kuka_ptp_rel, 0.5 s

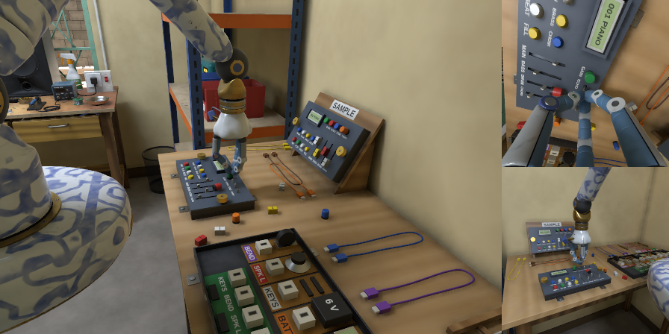R joints -55 47 -33 101 37 43 13, 470 243 70, 0 1 -100, 98 -18 0, 0, tips 0 -9 147, 5 3 147, -7 3 148. Torso joints 572. Base. Camera 269 -465 426, 30 85 -43, 95 -32 1

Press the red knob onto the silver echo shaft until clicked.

PTP_REL {A1 -6.39, A2 -1.60, A3 -5.89, A4 8.44, A5 7.29, A6 -2.04, A7 19.93}
GRIP(29.0)
SET_thumb({thumb_x 0.0, thumb_y -17.6, thumb_z 2.4})
SET_index({index_x 20.2, index_y 11.4, index_z 3.3})
SET_middle({middle_x -20.2, middle_y 12.0, middle_z 3.3})
SET_torso({t1 2.1})
